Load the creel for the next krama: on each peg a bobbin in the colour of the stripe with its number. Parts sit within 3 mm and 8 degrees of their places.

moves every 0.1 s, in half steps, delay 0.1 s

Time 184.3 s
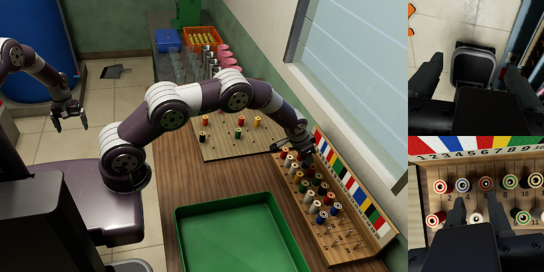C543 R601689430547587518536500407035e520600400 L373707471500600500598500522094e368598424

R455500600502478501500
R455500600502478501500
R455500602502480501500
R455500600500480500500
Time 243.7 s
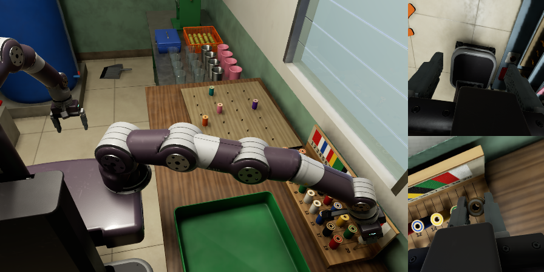C543 R629688350550587501502500400025e533624360 L373707471500600500598500522094e368598424

R498512499
R498516499
R500518500
R498518499
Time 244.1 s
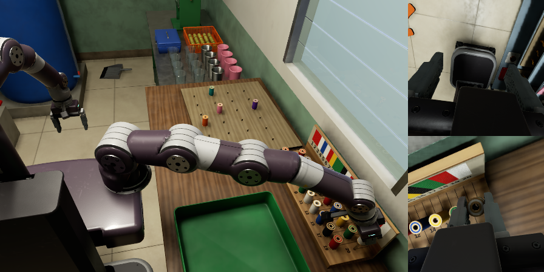C543 R629691350550587501502500400025e533627360 L373707471500600500598500522094e368598424

R498518499
R498528499
R500538500
R500534500
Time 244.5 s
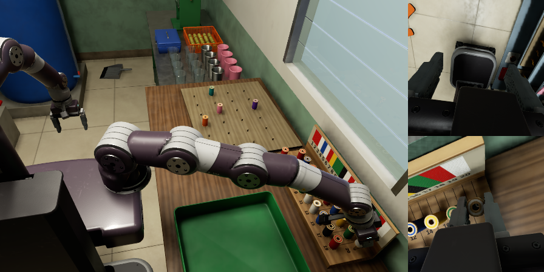C543 R629697350550587501502500400025e534631360 L373707471500600500598500522094e368598424

R498528499
R499522498501502498500
R499514498
R498506499
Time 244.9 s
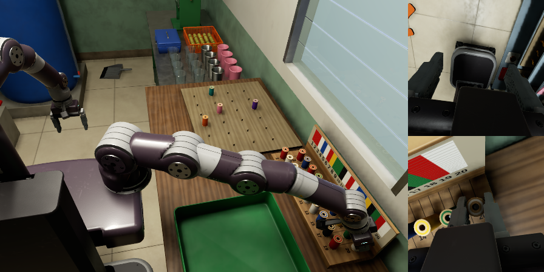C543 R629701350550587501502500400025e534635360 L373707471500600500598500522094e368598424

hold
hold
R498500499
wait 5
R498500501500500500510
R498500501500500500504
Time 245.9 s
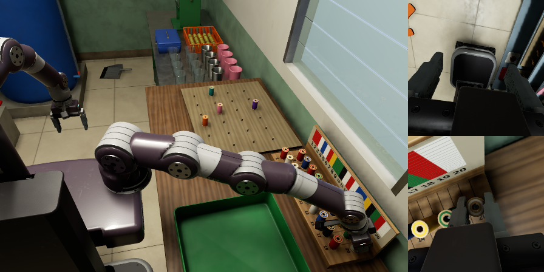C543 R629702350550586501501500400027e534635360 L373707471500600500598500522094e368598424

hold
hold
R499494498
R499484498
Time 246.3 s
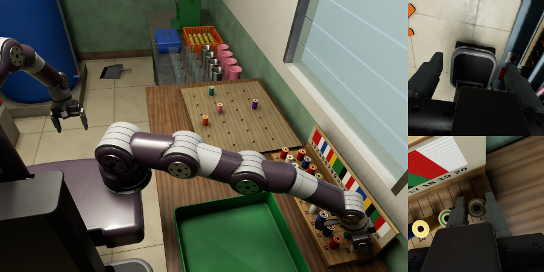C543 R629702350550586501502500400029e534635360 L373707471500600500598500522094e368598424

R498472499
R498460499
R492448500
R480438499
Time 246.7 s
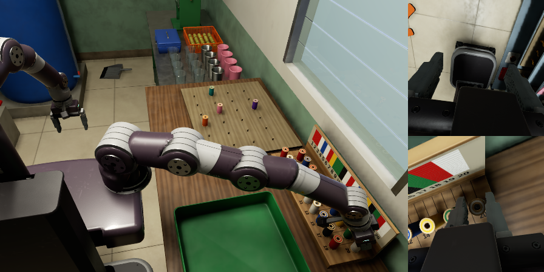C543 R629695350550586501502500400029e533626360 L373707471500600500598500522094e368598424

R455440497500500500540
R431448496502502501540
R416458497502502501540
R412472496499502502525
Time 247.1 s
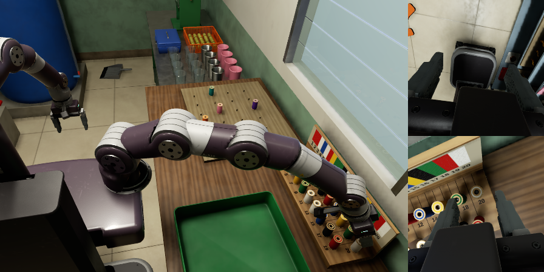C543 R616682349551586501501501400081e525602360 L373707471500600500598500522094e368598424

R426484497499502502500
R447492498499502502500
R469498498499502502500
R486500498
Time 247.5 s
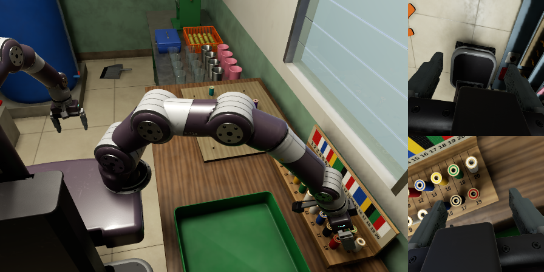C543 R605679349551586500499500400094e518592360 L373707471500600500598500522094e368598424

hold
hold
hold
hold
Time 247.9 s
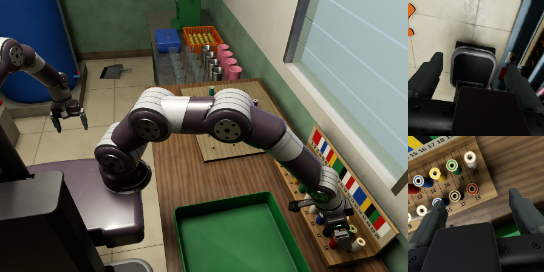C543 R604679349550586499499500400094e518592360 L373707471500600500598500522094e368598424

hold
hold
hold
hold
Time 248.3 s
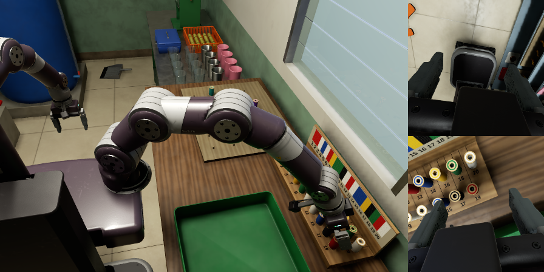C543 R604679349550586499499500400094e518592360 L373707471500600500598500522094e368598424

hold
hold
hold
hold
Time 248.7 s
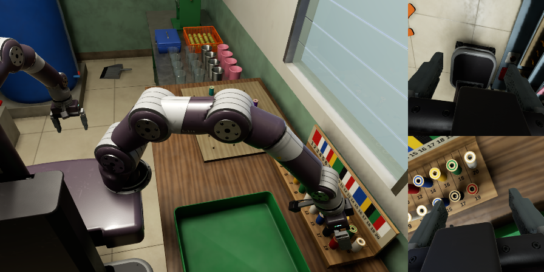C543 R604679349550586499499500400094e518592360 L373707471500600500598500522094e368598424

done
